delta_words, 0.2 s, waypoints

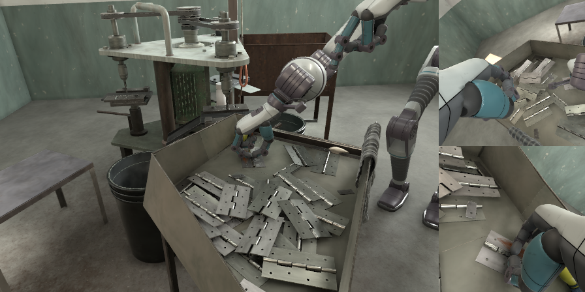R 80 460 817, -1 100 -1, -100 -1 2, 0, tips 24 48 133, 27 71 135, 8 54 90. L 318 153 686, 0 100 0, 90 0 44, 0, tips 44 -95 117, 40 -136 149, 7 -50 80. Camera 1020, -2 45 89, 100 4 0

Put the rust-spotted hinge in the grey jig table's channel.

R right 1 up 2 tipaway 0 open 1t502510494i502490495m500500496 L right 0t500500500m500500500
